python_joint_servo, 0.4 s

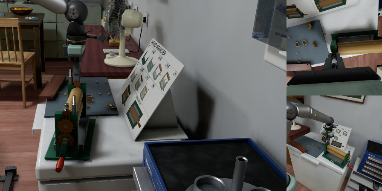R joints 18 19 2 95 0 67 -7, 525 -138 177, 1 1 -100, -15 -99 -1, 14. Torso joints 459. Base. Camera 489 -1316 563, 21 91 -36, 98 -21 6
arm.servo_j([0.311, 0.324, 0.038, 1.651, -0.005, 1.162, -0.125])
arm.gripper.move(0.014)
torso.move(0.459)
base.move(0.000, 0.000, 0.000)

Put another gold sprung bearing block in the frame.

arm.servo_j([0.308, 0.329, 0.037, 1.660, -0.010, 1.149, -0.121])
arm.gripper.move(0.000)
